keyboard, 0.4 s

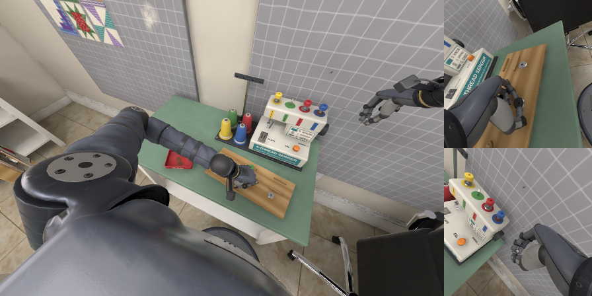R 477 341 358, 0 100 -1, 13 1 99, 3, tips 15 37 124, 24 55 125, 7 55 125, -10 43 56, -22 42 51. L 99 632 244, -1 100 0, -99 -1 -15, 10, tips 18 -28 107, 18 -64 107, 6 -44 71, -10 -40 63, -21 -39 57. Base. Head 32 54. Camera 627, 0 81 58, 100 0 0

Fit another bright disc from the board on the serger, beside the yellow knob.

R> x3 L> d7 r57 w10 q2 x10 thumb 0 -1 0 middle 0 0 -3 ring 0 0 -1 little 1 -1 -2
